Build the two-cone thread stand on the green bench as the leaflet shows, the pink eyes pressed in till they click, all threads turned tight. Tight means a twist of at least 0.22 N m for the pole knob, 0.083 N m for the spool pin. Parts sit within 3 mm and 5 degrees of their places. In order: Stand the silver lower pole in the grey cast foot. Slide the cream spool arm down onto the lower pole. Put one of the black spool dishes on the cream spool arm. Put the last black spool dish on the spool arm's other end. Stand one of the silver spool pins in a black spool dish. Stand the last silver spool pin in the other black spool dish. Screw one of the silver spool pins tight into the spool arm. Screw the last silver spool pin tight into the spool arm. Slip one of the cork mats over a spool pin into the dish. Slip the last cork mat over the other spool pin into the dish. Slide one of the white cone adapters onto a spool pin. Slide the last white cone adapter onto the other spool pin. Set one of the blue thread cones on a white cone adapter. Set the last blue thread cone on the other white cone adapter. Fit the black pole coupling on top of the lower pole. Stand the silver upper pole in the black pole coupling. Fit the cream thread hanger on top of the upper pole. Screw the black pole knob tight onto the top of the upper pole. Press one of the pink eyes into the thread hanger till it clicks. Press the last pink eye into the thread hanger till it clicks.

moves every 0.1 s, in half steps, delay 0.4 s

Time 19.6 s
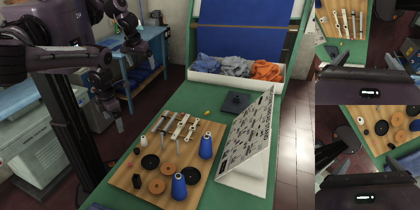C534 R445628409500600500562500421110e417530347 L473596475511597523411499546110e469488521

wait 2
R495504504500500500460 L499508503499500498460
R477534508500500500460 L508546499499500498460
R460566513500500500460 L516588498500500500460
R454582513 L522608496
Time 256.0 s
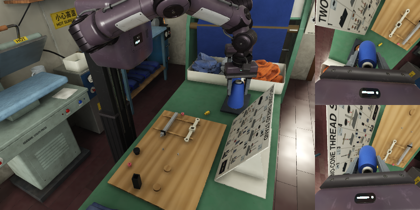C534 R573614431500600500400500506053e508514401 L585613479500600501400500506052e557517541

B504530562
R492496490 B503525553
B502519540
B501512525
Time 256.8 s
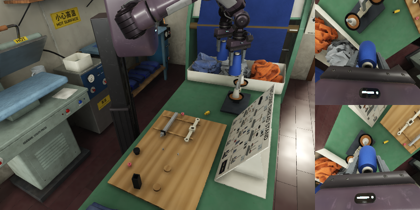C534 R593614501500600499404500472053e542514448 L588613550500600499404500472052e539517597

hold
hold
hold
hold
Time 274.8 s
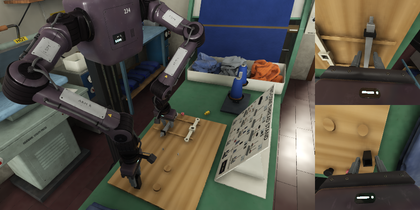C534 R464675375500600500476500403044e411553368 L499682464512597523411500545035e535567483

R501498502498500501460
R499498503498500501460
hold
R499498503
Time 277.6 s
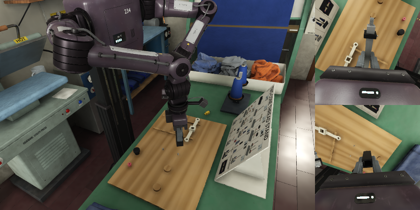C534 R512634394499600500508500400025e444538374 L508651447495586449401500510015e556553530

R560452523499488498500e548482557 L520444473456480495500
R535470515501492497500e531492538 L519444472455480493500
R517484505 L518446472459480492500
R504492499 L513452478466484493500
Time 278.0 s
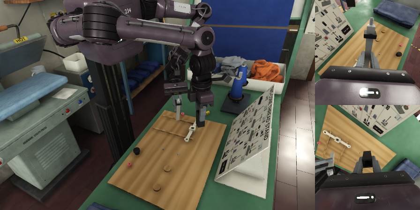C534 R533619402499600500522500402025e462526388 L513639440505565424400500494015e553558547

L508462482473488495500
L505476490482492496500
L501486496489494498500
L499492498
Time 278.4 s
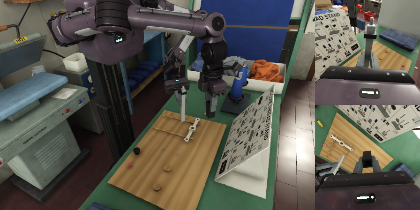C534 R540613405500600500526500404025e468523396 L518628435519541411402501480015e549566549

hold
hold
hold
L496498499499500498500
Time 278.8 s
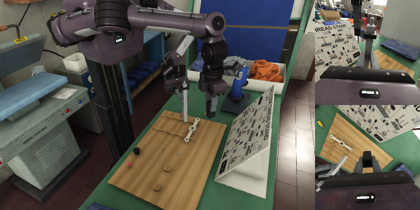C534 R541613405500600500526500404025e468523396 L520622433526526407404500473015e548571547

hold
R493500498
hold
hold
R496498499
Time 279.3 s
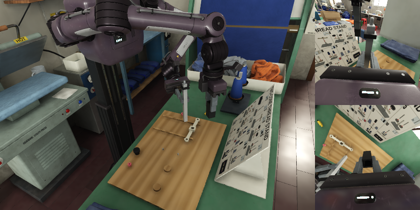C534 R541613405500600500526500404025e469523396 L520622433526526407404500473015e548572546

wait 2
B501500505
B504500514
B507501525
B510502536
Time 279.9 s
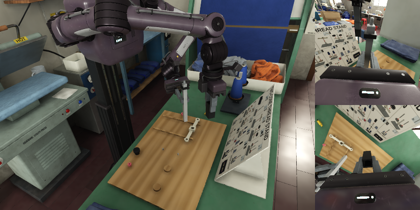C534 R540613405500600500526500404025e468523396 L520622433526526407404500473015e547572546

L501500502 B513502546
B515502555
B517503562
B519503568
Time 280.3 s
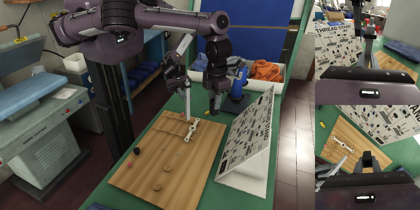C534 R546613409501600500532500405025e474523396 L525622436531526409405500468015e547572550

B520503573
B520504576
B521504578
B521504578
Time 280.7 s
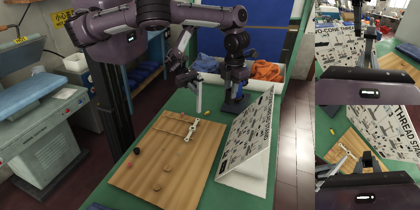C534 R564613424500600500545500411025e495523402 L538622448545526414411500454015e542572565

B521504576
B520503572
B518503568
B516503562
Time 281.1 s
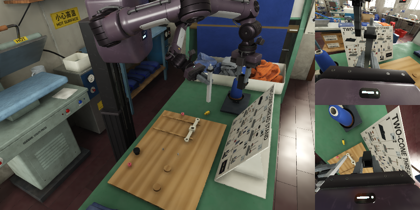C534 R587613456500600500567500426025e523523414 L556622472565526429426500432015e532572584

B515503554
B513502546
B510501536
B507500525
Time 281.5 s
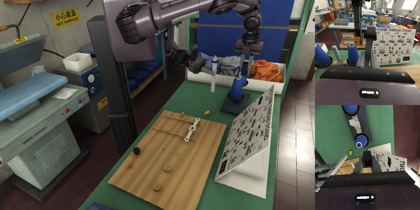C534 R600613487500600500581500442025e547523432 L566622496579526444443500418015e517572600

B504500514
hold
hold
hold
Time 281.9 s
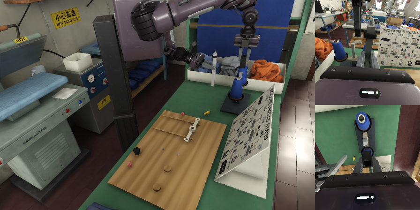C534 R604613506500600500588500453025e560523447 L570622511586526455454500411015e507572608

hold
hold
hold
hold
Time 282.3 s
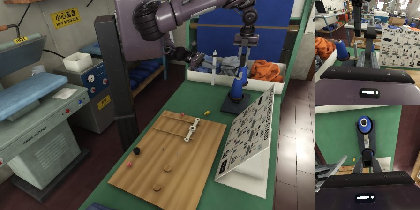C534 R604613508500600500589500454025e562523449 L570622512586526457455500411015e505572609

hold
R494514496 L497498497
R494530496
R495528498500498500500
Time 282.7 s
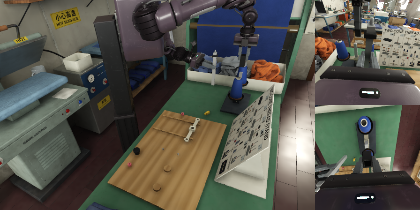C534 R605613508500600500589500454025e562523449 L570622512586526457455500411015e505572609

R497514499
R497506497
R497502497
hold
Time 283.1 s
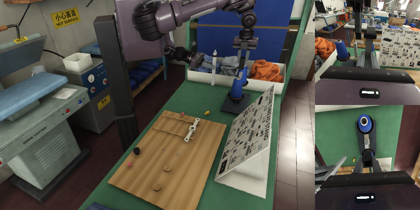C534 R604617508500600500589500454025e563525449 L570622512586526457455500411015e505572609

hold
R504508511
R508516523501502497500
R508520521
R503520509
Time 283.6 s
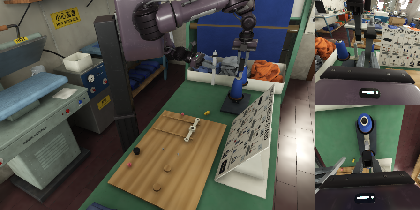C534 R604619508500600500589500455025e563526450 L570622512586526457455500411015e505572609

R498520501500500500500
R497520497
R497528497
R497534497
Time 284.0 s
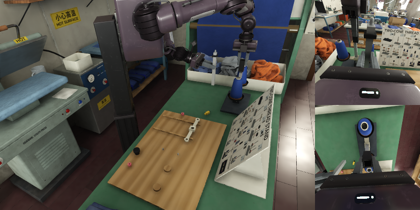C534 R606622512501600500589499454025e562529454 L570622512586526457455500411015e505572609

R497528497
R499516496
R497506497
R497502497
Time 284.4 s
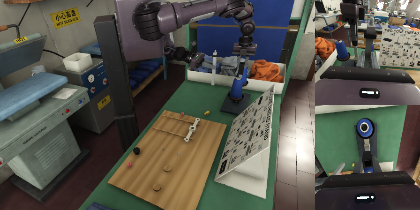C534 R606628513501600500589499454025e562532456 L570622512586526457455500411015e505572609

hold
hold
R497502497500500500517
hold
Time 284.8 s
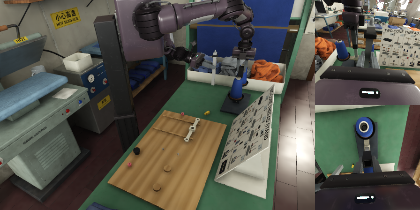C534 R606632513501600500589499454025e562535457 L570622512586526457455500411015e505572609

hold
hold
hold
hold
R497494497
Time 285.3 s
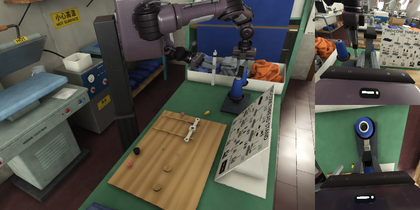C534 R606632513501600500589499454026e562535457 L570622512586526457455500411015e505572609

R497486497
R496474495500502500500 L500490500
R493454486500512500500 L516452509
R488440473500528500500 L534410517
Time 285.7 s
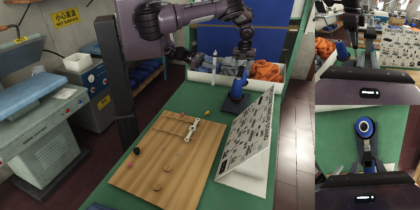C534 R606633513501600500589499454042e562535457 L570622512586526457455500411015e505572609

R478450453500552500500 L542390521
R472470436500572500500e505478428 L544388522
R469480428500580500500e501476427 L553394517
R468480429501582502500e497480429 L565406510499500498500
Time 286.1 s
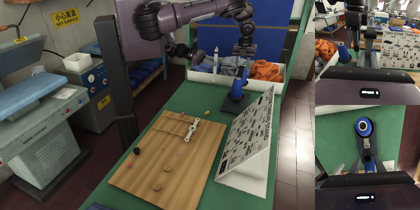C534 R605625511501600500586499448042e563532455 L573615514586526457455500411015e504569611

R468482429501584502500e492476431 L585448492
R471484432500582500500e489478436 L597490475499502498500e574490469
R476486441500568500500e489486447 L586514468497502497500e575506462
R481488454501554502500e488484462 L562522471
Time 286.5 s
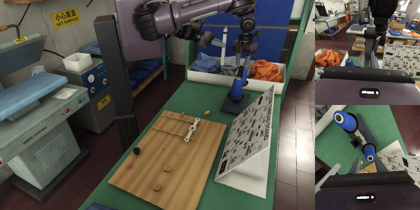C534 R600618498501600500547499412042e564526439 L585592519586525457455500411015e499553619

R485490469501536502500e492488479 L533520479
R488492485500518500500e497496492 L514512486
R490496495 L504506494
R495498498498502501500 L499504498
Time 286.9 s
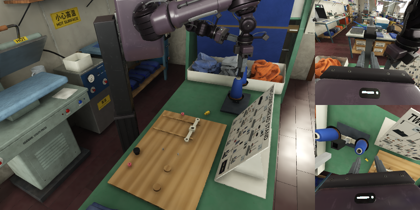C534 R595615484501600500493500400042e561521424 L604590514586524456454500411015e511550614

hold
L499500498
hold
hold
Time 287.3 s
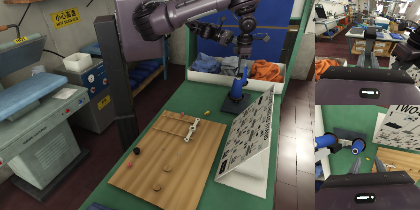C534 R593614481500600500480500402042e560520419 L608593512587523456454499411015e516552610

hold
hold
R496498501
L497498497
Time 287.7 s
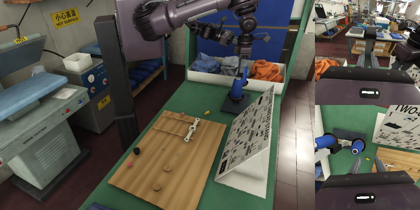C534 R593614481500600499480499402042e560520420 L608593512586523456454499411015e516552610

hold
hold
hold
L494508500
L494518500503502501500
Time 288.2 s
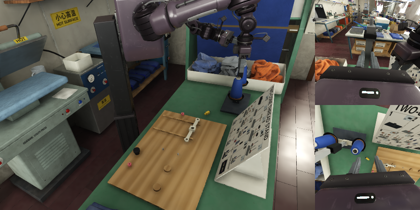C534 R593614481500600499480499402042e560520420 L608593512586523456454499411015e516552610

L496522501
L498518501501500502500
L496510499
hold
hold
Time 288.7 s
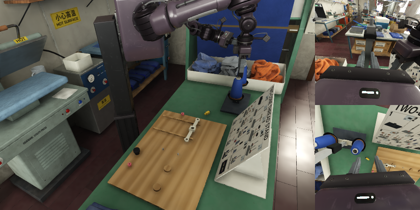C534 R593614481500600499480499402042e560520420 L608595512586524455454500411015e516553610

L497498499
hold
L497500499
L497516499
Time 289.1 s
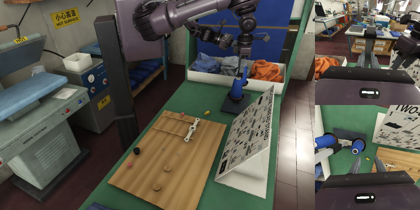C534 R593614481500600499480499402042e560520420 L608598512586525455454500411015e517554609

L496530499
L496528499
L496518499
hold
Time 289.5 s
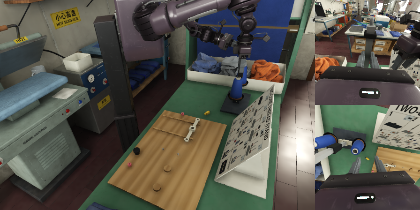C534 R593614481500600499480499402042e560520420 L608598512586525455454500411015e517554609

hold
hold
L497500499500500500517
hold
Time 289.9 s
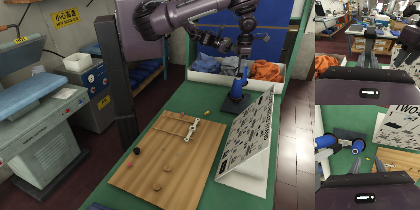C534 R593614481500600499480499402042e560520420 L608603512586525455454500411015e517557608

hold
hold
hold
hold
R481514490500500500511 L494496500
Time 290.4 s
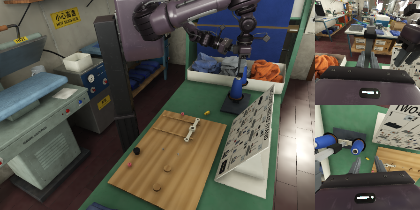C534 R593614481500600499480499402042e560520420 L607604512586525455454500411016e517557608

R451542471 L483492506
R430562453 L463492516501500502516
R424566449502500499500 L439492525504500505500
R425566451 L435506522507500514500
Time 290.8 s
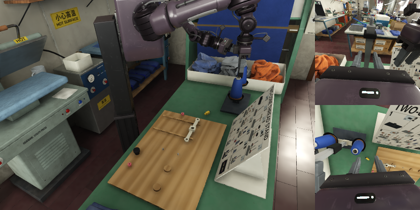C534 R593614481500600499480499402042e560520420 L607604512586525455454500411032e517557608

R425566453e487530460 L452536509515500529500
R427566452500502500500e486530462 L468556499521500539500e518472496
R429568451e484538461 L475560496521500541500e533472486
R429568451e477556455 L475560496522500543500
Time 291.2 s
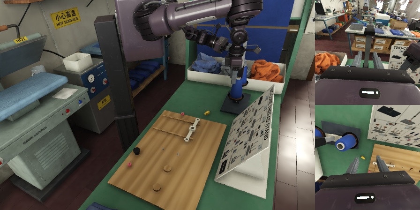C534 R580626473500600499480499402053e558525410 L600603516585527456454500411032e511555612

R426566450 L471560496522498543500
R425566451e468558454 L470558498522494543500
R425566453e461562451 L468558501520488544500
R433560456502502499500e454556455 L468554501518482543500
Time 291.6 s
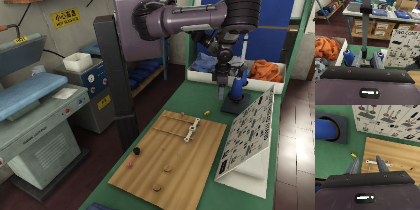C534 R564641463500600499479500402053e555533401 L592613517575553461454500411032e512550613

R444548463e461536463 L470552500515474541500
R461534474e472524476 L471548502511464541500
R476520487e483518487 L472544504507454538500
R488508496e490512495 L474540503502446535500
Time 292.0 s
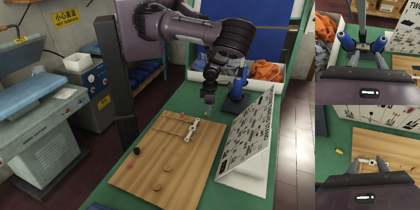C534 R549656453500600500479500402053e548546390 L586626516555579474458499409048e524548604

L475538501500440534500e532512441
L475536501498434530500e529496447
L475536501498430529500e524494451
L476536498496426523500e518494462
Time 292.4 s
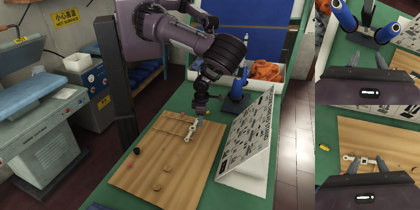C534 R540664446500600500478500402053e541553384 L580637516533594492484497401048e535551590

L475540496495420515500e507512478
R496500501 L477542496495414508500
L477544496493412505500
L478544497494412502500
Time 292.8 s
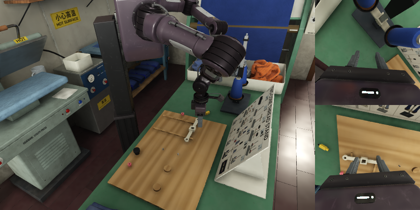C534 R539665446500600500478500402053e540553383 L576644516513599501527498404048e541552579

L478544497498412501500
L482540496500420500500
L483532495500434500500
L487522498500452500500
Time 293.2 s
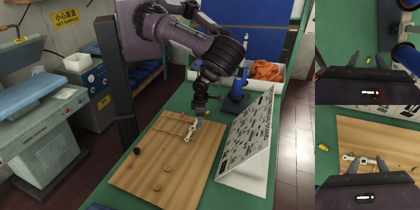C534 R539665446500600500478500402053e540553383 L571655515501600501583500444048e541558577

L492512501499472498500
L496506501499486498500
hold
hold
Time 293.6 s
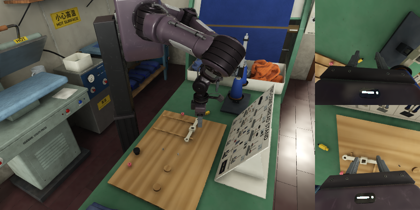C534 R539665446500600500478500402053e540553383 L567664514500600501600500500048e538568576

hold
hold
hold
R499498504 L499498503
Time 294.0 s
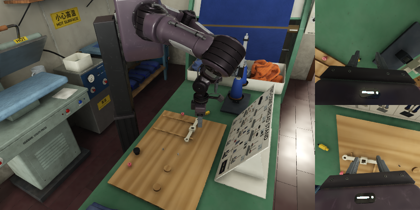C534 R539665446500600500478500402053e540553383 L566666514500600500599499515048e537570576

hold
R499500503
hold
L497498503
B500500499
B497500493
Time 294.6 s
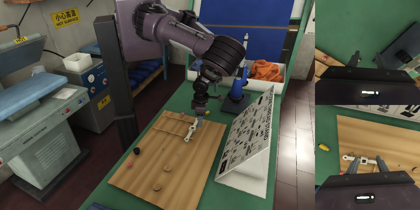C534 R539665447500600500478500402053e540553384 L566666514501600500599499514048e537570576

B491501482
B485501469
R491496499500500500500 B479502456
B474502445
L496498499 B470503437
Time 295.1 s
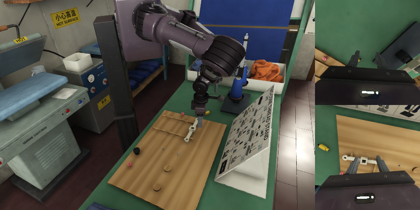C534 R539665446500600500477500403053e539553383 L566666513500600500599500514048e537570576

B468503432
R501500504 B466504428
B465504425
B466504426
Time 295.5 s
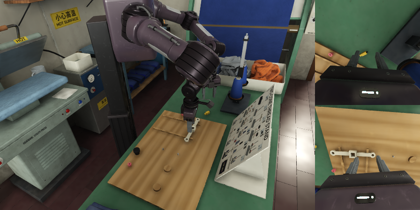C534 R527665438500600500468500405053e516553374 L561666502500600500600500503048e539570566

B468504430
B470504436
B473503443
B478502453
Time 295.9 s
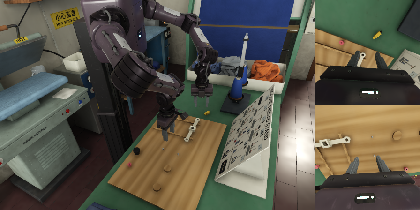C534 R496665425500600500446500416053e475553366 L544666479501600500598500479048e538570548

B484501465
B490501478
B496500490
hold
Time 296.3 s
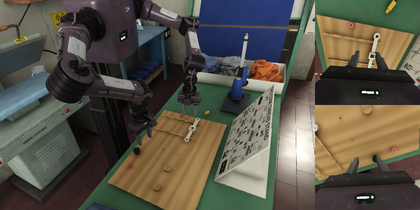C534 R468665420500600500430500428053e437553367 L526665463501600500592499460048e535570532

hold
hold
hold
hold
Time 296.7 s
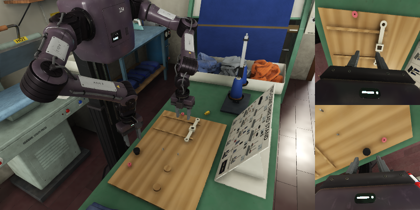C534 R458665420500600500425500434053e422553369 L519665458501600500588499453048e532570526

hold
hold
hold
hold
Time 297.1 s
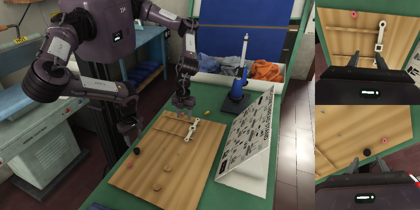C534 R459665420500600500425500434053e422553368 L520666458501600500588500453048e533570526

hold
hold
hold
hold
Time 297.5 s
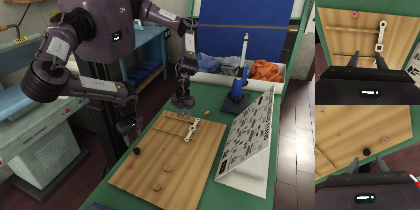C534 R458665420500600500425500434053e422553368 L520666458501600500588499453048e533570526

L534514488
R499504503 L565532474
R501532504 L554544480498498501500
R502562506 L528548490
